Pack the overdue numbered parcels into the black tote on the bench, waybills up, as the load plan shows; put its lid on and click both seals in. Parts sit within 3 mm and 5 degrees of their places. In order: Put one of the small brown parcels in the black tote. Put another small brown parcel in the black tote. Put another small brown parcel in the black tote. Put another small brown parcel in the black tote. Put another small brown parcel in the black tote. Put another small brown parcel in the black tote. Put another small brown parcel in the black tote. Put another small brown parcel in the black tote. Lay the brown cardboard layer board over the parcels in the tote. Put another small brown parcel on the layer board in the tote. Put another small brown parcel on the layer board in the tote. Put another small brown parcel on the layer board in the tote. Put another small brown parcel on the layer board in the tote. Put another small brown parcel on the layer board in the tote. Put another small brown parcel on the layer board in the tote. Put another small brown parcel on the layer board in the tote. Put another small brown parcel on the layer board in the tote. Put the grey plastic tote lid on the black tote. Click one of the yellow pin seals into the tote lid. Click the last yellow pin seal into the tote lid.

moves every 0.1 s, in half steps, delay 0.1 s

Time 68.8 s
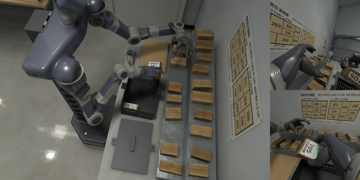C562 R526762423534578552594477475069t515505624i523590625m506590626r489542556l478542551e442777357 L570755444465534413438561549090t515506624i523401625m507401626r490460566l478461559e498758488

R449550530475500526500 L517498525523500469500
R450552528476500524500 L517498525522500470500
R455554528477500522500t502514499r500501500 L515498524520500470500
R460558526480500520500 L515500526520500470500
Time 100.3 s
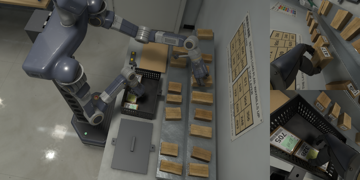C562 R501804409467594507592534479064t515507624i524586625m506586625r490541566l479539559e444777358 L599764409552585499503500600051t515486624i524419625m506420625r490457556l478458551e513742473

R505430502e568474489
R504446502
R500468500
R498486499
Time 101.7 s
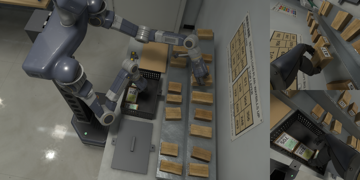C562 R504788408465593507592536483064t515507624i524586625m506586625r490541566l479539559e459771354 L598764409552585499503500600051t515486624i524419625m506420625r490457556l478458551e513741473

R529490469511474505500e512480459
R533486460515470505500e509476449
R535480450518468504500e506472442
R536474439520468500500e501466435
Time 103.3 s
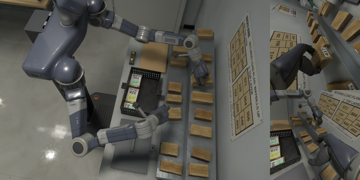C562 R528753350496593537585484550064t515507624i524586625m506586625r490541566l479539559e439741307 L598764409552585499503500600051t515486624i524419625m506420625r490457556l478458551e513741473

R499480478502502490500e490488493
hold
R497498501
hold
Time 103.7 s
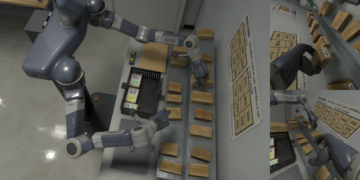C562 R529748344504592540584475548064t515507624i524586625m506586625r490541566l479539559e435739305 L598764409552585499503500600051t515486624i524419625m506420625r490457556l478458551e513741473

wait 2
R498498504
R498498505
R498498505
hold
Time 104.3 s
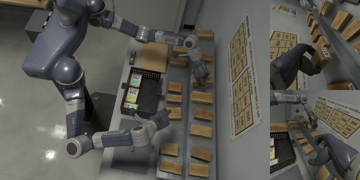C562 R529748344504592540584476548064t515507624i524586625m506586625r490541566l479539559e435739305 L598764409552585499503500600051t515486624i524419625m506420625r490457556l478458551e513741473

hold
R499498506504500500500t500492500i500508500m500507501 L490494502497496501500
R500498511511502500500t500489500i500511500m500511501 L484492502493494506500
R499498517517502501500 L475488502487490510500
R500498520522504501500 L467482501484486512500
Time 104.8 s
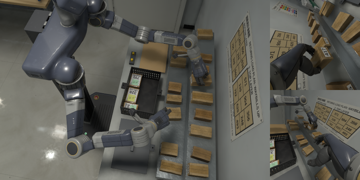C562 R529748345504590543585474547077t515501625i524593626m506593626r490541566l479539559e435740306 L597763409551586498501502600051t515486624i524419625m506420625r490457556l478458551e512743474

R500498524528504501500 L458480501482482516500e486522516
R500498529532504501500 L452478500478480519500
R501500531535504500500 L450476499476480520500
R501500531537506501500 L450476499477480522500
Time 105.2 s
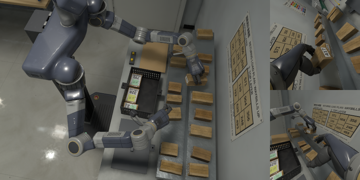C562 R530748351504580560586466538085t515496624i524597625m506597626r490541566l479539559e435747310 L588759408541591491487515598051t515486624i524419625m506420625r490457556l478458551e509748477

R501500531537506501500e493538530 L449476501477478522500
R501500531535506500500 L449476501478478521500
R501500531535506500500 L448476499478480521500
R501500531535504500500 L450476499475480522500
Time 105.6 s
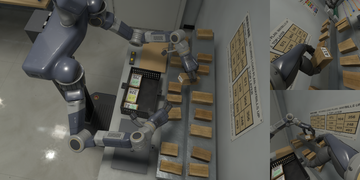C562 R531747358507560580588459524085t515496624i524597625m506597626r490541566l479539559e433756317 L577755407529594480468529590051t515486624i524419625m506420625r490457556l478458551e503755478

R501500531534504502500 L450478499475480522500m500510497
R501500533536506503500 L449478501478478521500
R501502533537506501500 L448478499478478521500
R501502533535504500500e492532547 L448478499478480521500
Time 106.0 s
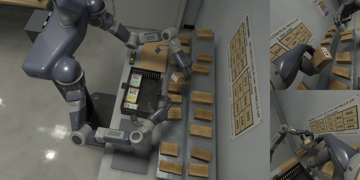C562 R531747365509537592589456509085t515496624i524597625m506597626r490541566l479539559e431765327 L566750406518593467449538577051t514486624i524420625m506420625r490457556l478458551e496762478

R501502533535504500500e492530547 L447478500478480521500
R501502533535506500500 L449478501475480522500
R500502535534506502500 L450478499475480522500
R500500535534504502500 L448480499478478521500
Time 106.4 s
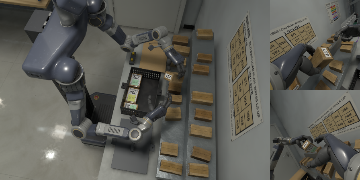C562 R532746372513511599589456493085t515496624i524597625m506597626r490541566l479539559e429773339 L555745405511587453432541561051t514487624i524420625m506420625r490457556l478458551e489768477

R502500534535504500500 L448480499478478521500t501485499m500509498
R502502534535506500500 L447480500478480521500
R501502533534506502500 L450480499478482521500
R500500530530504500500 L454482499479482517500
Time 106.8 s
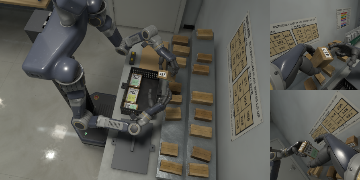C562 R533746380517485597589461479085t515496624i524597625m506597626r490541566l479539559e427778353 L543741404507579439417538541051t514487625i524420625m506420625r490457556l478458551e481772475

R499500522520502500500 L470488500486488511500
R498500510508502501500 L485494500
L496496500499500502500t502484498
hold
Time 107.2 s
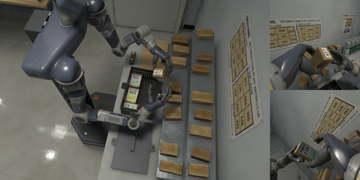C562 R533745384519470593589466471085t515496624i524597625m506597626r490541566l479539559e426780362 L537738403506573432411535530051t514487625i524420625m506420625r490457556l478458551e476775474

hold
L497498501500500500500
hold
hold
hold
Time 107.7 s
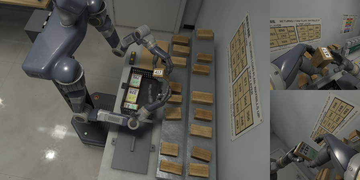C562 R533745384519470593589466471085t515496624i524597625m506597626r490541566l479539559e426780362 L537738403505573432411534530051t515487625i524420625m506420625r490457556l478458551e476774474

hold
R498498499
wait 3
R505490533503498497500t500509500i500492500m500492500 Lt502486498m500508498
R512482562506494496500t500512500i500488500m500489500
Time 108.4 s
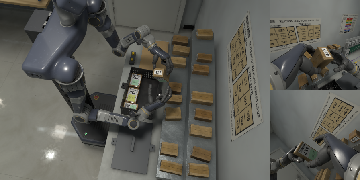C562 R533745384519470593589466471085t515496624i524597625m506597626r490541566l479539559e426780362 L537738403505573432411534530051t515487625i524420625m506420625r490457556l478458551e476774474

R510484557t500512500i500489500m500489500 Lt501487498i499504499
R504490530t500511500i500489500m500488500e505498489 Li499504500
R499494513t500511500i500489500m500488500 Lm500507499
Rt500502500i500499500m500499499 Li500504500
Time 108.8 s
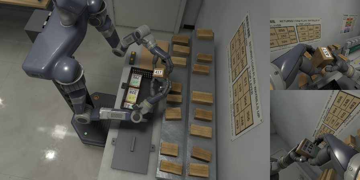C562 R535742394516467593590465472058t515510625i524583626m506584626r490541566l479539559e428779360 L537738403505573432411534530052t515487624i523420625m506421624r490457556l478458551e476774474

Rt500505500i500499500m500499499r500500498l500500499
R497500501501500498500t501510499i499497500m500498499r500500497l500500497
Ri499495499m500496499
Rt500511499i499493499m500493499r500500497l501500497
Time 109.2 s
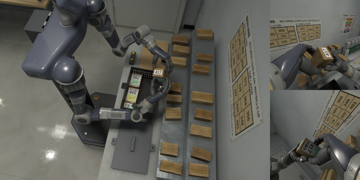C562 R535742394516467593589465472053t515513625i524581626m506581625r490541564l479539558e428779360 L537738403505573432411534530052t515487624i523420626m506420625r490457556l478458551e476774474

Rt500511499i500492499r500500497
Rl501501498
Rr500500497l500500498
Rl500500498
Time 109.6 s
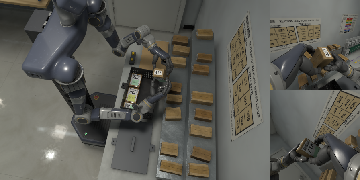C562 R535742394516467593589465472052t515513625i524580625m507580625r490540560l479540554e428779360 L537738403505573432411534530052t515487624i524420626m506420625r490457556l478458551e476774474

R497498501 Lt501491499i500503500m500505499
Rr500501497l500501498 Lt500497500i500501500m500502500
L497500501t500501500i500499500m500499500
Lt500502500i500498500m500498500
Lt500503500i500496500m500497500
Rr499501499l500501499 Lt500504500i500495500m500496500
